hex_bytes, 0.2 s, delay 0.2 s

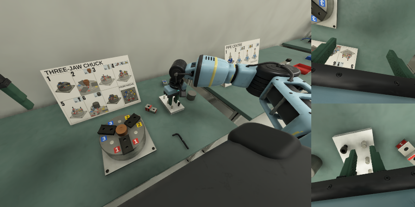R 103 434 433, 1 100 2, -89 2 -45, 28. L -401 203 168, 0 100 -1, -90 0 -44, 110. Base. Head -26 46. Camera 507, 0 72 70, 100 0 0

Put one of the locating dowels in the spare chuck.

80A8108CD800800800BDC800800800800800800000800800800800800
